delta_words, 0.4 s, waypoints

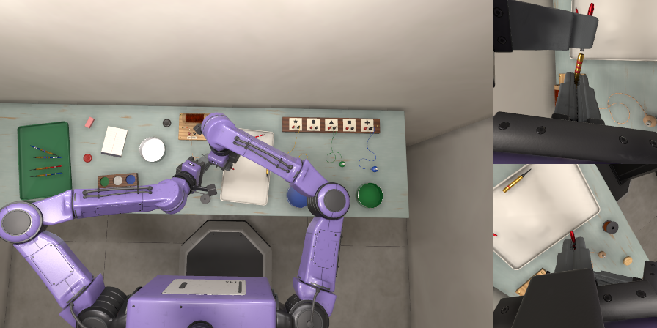R -51 1003 123, 6 95 -31, -47 -25 -85, 5. L -110 1016 142, 42 69 58, -20 70 -69, 6. Base. Camera 1169, 1 99 13, 100 -1 0

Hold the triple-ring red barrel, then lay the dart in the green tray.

R left 5 down 1 away 3 tipaway 0 close 5 L right 0 close 6 B500500500
